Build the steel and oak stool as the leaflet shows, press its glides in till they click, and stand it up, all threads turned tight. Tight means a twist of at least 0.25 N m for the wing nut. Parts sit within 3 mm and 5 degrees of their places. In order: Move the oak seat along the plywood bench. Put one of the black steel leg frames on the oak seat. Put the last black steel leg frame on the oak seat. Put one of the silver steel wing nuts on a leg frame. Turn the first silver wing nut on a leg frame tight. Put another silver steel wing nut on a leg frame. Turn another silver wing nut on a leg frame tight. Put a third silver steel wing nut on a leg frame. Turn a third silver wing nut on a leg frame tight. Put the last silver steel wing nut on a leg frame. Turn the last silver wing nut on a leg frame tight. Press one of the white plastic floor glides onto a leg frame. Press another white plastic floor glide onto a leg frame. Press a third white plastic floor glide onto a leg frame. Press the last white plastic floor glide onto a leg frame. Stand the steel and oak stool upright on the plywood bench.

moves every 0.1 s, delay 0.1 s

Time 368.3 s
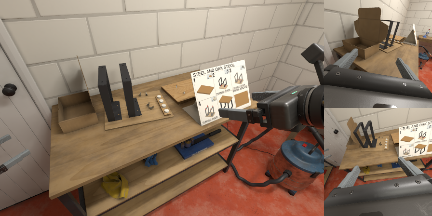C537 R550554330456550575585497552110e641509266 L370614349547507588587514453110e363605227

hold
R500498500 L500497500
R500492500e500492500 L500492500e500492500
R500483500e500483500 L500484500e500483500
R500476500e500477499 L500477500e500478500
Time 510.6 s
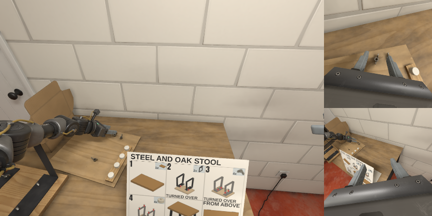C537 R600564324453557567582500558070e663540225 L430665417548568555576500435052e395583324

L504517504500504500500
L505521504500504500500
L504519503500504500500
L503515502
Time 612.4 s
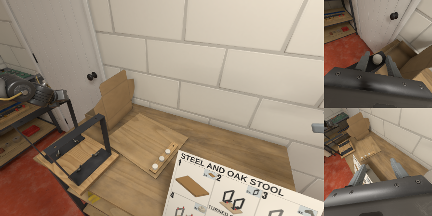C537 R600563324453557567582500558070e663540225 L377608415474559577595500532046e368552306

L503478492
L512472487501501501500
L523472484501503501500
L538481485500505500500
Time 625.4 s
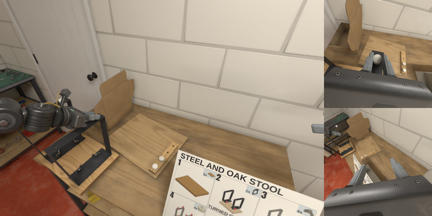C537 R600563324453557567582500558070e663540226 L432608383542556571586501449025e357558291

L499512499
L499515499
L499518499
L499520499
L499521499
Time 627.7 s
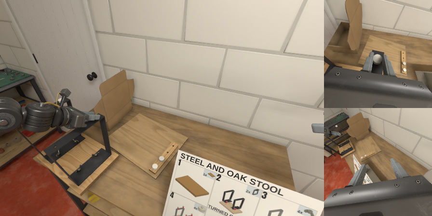C537 R600563324453557567582500558070e663540226 L432608382542557571586500448025e357558291

L501497500
L501495501
L501492501
L500499499500500500500
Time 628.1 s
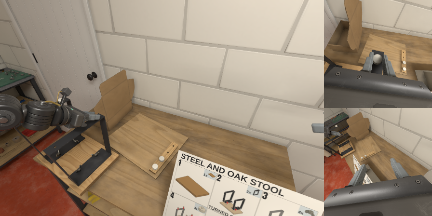C537 R600563324453557567582500558070e663540225 L432608382542559569585500448025e358557291

L500499500
hold
hold
hold
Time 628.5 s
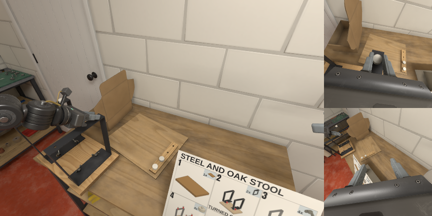C537 R600563324453557567582500558070e663540225 L432608382542559569586500448025e358558291

hold
L500499500501500499521
hold
hold
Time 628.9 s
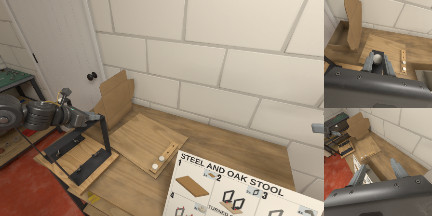C537 R600563324453557567582500558070e663540225 L432608382542558570585500448038e358558291

R500500500
hold
L498493497
L496481492
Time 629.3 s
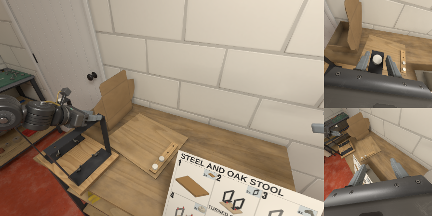C537 R600563324453557567582500558070e663540225 L432607382542558570585500448046e357557290

L501473488500499500500
L511472487
L527479490500499500500
L543490494500498500500
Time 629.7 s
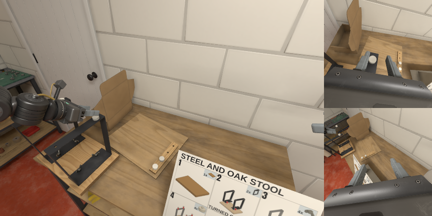C537 R600563324453557567582500558070e663540226 L437596377542557570586500449046e358554291

L553497497500497500500
L557499498500497500500e535492548
Re500500500 L555499497500498500500e540489548
L555499495500498500500e547488549
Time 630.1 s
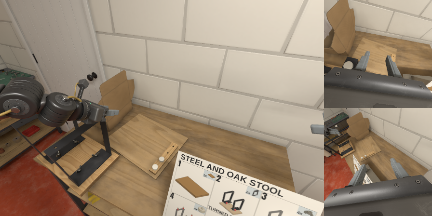C537 R600564324453557567582500558070e663540225 L460596376539557572588500452046e371552310

L554499495500497500500e554487547
L555497496e559483545
L555499496500498500500e564482539
L555499496500497500500e570481534
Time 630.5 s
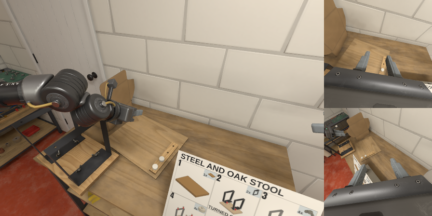C537 R600563324453557567582500557070e663540225 L483595374537557573589500455046e396545329

L550502496500497499500e567486527
L544510496500498499500e559495520
L531523497500498500500e542511513
L517537499e523527508
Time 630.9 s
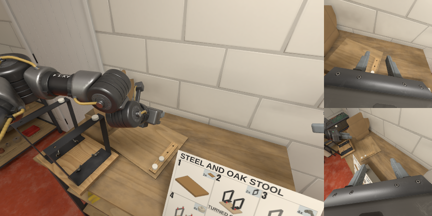C537 R600563324453557567582500557070e662540226 L501599373534557575591500459046e419543338

L506547500e505539504
L501554501e493547500
L500554501e487548496
L500555500e485545493
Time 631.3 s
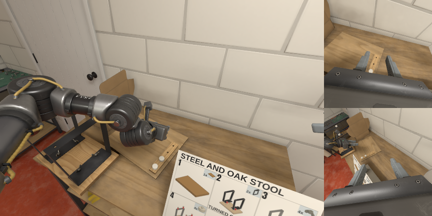C537 R600563324453557567582500558070e663540225 L504620373534557575591500459046e420561338

L500555499e488537492
L499555500e494528494
L499554500e504523496
L499554501e511521498
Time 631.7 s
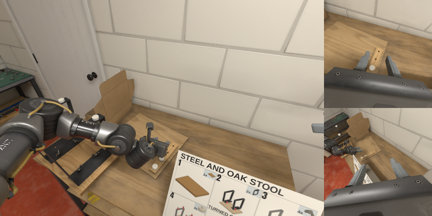C537 R600563324453557567582500558070e663540225 L504644373533557575591500459046e418575336

L499546501
L500534500
L500520500
L500508500
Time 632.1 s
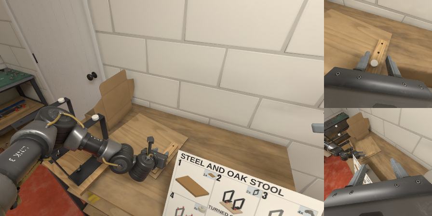C537 R600563324453557567582500558070e663540225 L504659373534557575591500459046e423581335

hold
hold
hold
L499509501
L499518503e503514496
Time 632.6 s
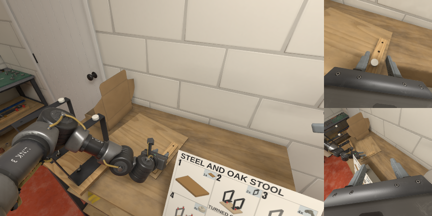C537 R600563324453557567582500558070e663540225 L504660374534557575591500459046e424582335

L499522503e501520493
L499519503e502518494
L499516501e502514495
L500512500e502512496
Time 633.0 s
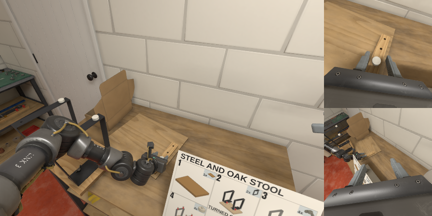C537 R600563324453557567582500558070e663540225 L503669375534557575591500459046e424589333

L500506500e500508497
L500502500
hold
L499500500500500500460
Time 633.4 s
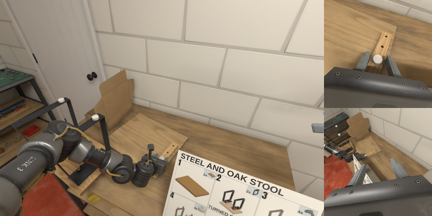C537 R600563324453557567582500558070e663540225 L503671375534557575591500459046e424591332

L500499500501500500460
L500499500501500500460
L500500500500500500500
L500500500500500500468
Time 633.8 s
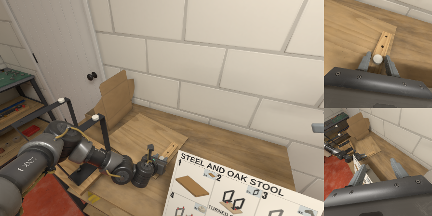C537 R600563324453557567582500558070e663540225 L503671375534556575591500459027e424591332

hold
hold
hold
L500493500
L500484500
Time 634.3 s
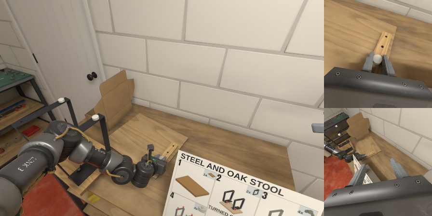C537 R600563324453557567582500558070e663540225 L503671375534556575591500459025e424591332

L499467500
L498452499
L499443498
L499441498e481474503
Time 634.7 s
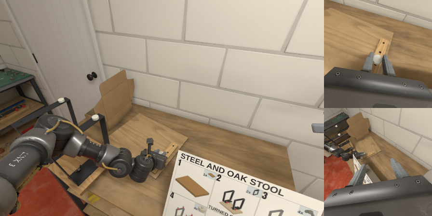C537 R600563324453557567582500558070e663540225 L503655375534556575591500459025e417582333

L499442499499500500500e486478502
L499442499e493480503
L499442499e503478506
L498443500e512469509
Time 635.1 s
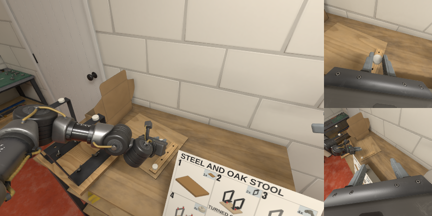C537 R600563324453557567582500558070e663540225 L503631374535556575591499458025e413573335

L498443500e517459511
L498443499e518448509
L494447499500498500500e513437505
L487453499500497500500e505429498
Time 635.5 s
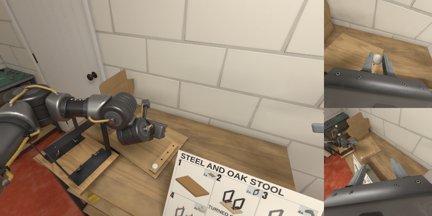C537 R600563324453557567582500558070e663540225 L502606373535556575591499458025e418552338

L472468498500496501500e491438491
L458481498499494501500e478454486
L447492499499492500500e468470483
L442497499499491500500e462484482
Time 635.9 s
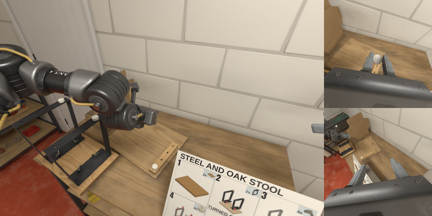C537 R600563324453557567582500558070e663540226 L489594373529556577594499465025e410532333

L440499499500491500500e457494480
L440499498500491500500e457493477
L441499498500491501500e456495474
L442498497499491501500e454503471
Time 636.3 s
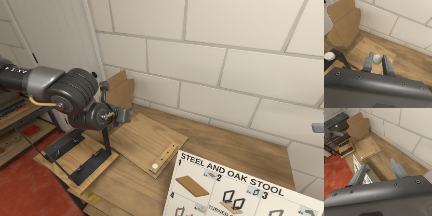C537 R600563324453557567582500558070e663540225 L464594371519556580597499477025e392529323

L441499497499491500500e452511467
L441499498500491500500e452514463
L440499498500491500500
L440498498500491500500
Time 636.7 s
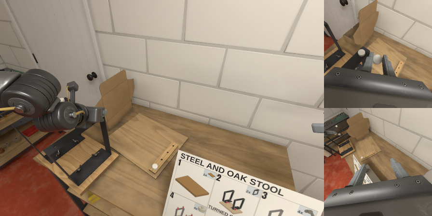C537 R600563324453557567582500558070e663540225 L438593370508557582600499490025e371535307

L441498498500491500500
L441498497500491501500
L440498497500491501500
L441498498500491500500
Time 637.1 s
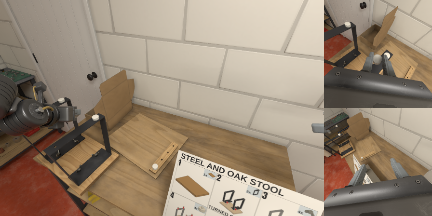C537 R600563324453557567582500558070e663540225 L413592369498557582600500503025e356545287

L441499498500491500500
L440499497500491500500
L441498497500491500500
L441498497500491500500
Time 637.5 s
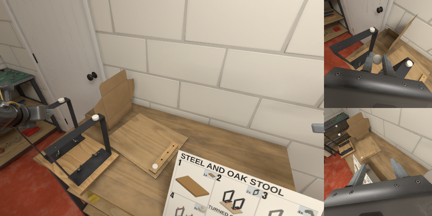C537 R600563324453557567582500558070e663540225 L388592368487558581599499516025e349553270

L441498497500491500500
L443501497500491501500e495515475
L452510497500492501500
L465520498500494500500
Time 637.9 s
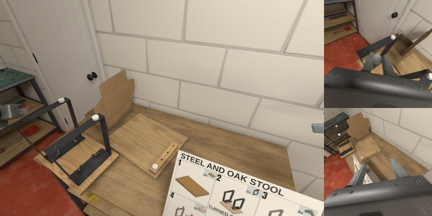C537 R600563324453557567582500558070e663540225 L364592367477558578596500528025e347559259

L481525499
L494524499
L500515499
hold
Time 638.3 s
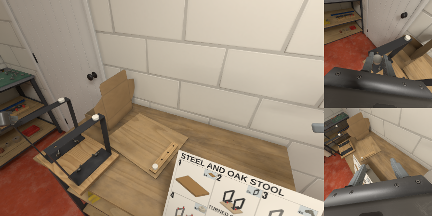C537 R600563324453557567582500558070e663540225 L357602366474558577595500532025e347561255

hold
hold
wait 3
L501499501
hold
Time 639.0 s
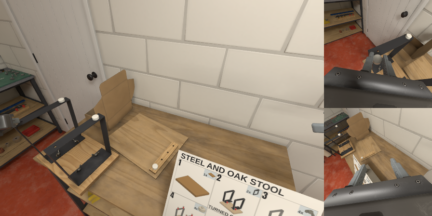C537 R600563324453557567582500558070e663540225 L357602366474558577595500532025e347561255

hold
hold
L497501509
L494502519
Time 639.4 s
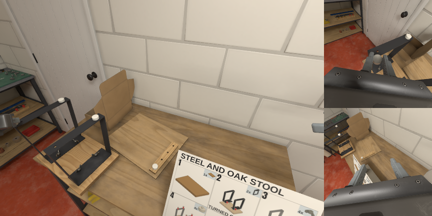C537 R600563324453557567582500558070e663540226 L356602367474558577595500532025e347560257

L493502524
L493503523
L495505516
L498506508500500500500
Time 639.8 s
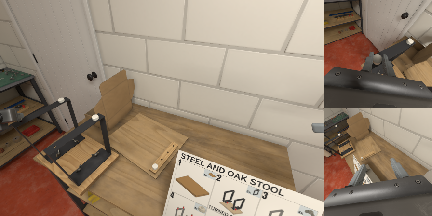C537 R600563324453557567582500558070e663540225 L354604376474558577595500532025e348557263

hold
L500501499
hold
hold
